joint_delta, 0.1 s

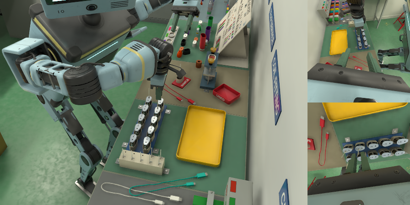R joints 139 9 -95 97 107 -85 59, 439 31 935, -2 1 -100, 47 -89 -1, 14. L joints 153 91 -87 129 -43 69 136, 364 263 1093, 24 -76 -61, -97 -14 -20, 50. Torso joints 331. Base. Camera 990 -685 1720, -46 57 -67, 78 63 0

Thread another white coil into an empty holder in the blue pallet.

R500534524493503463357500 L500499500500499499501500 B500500500
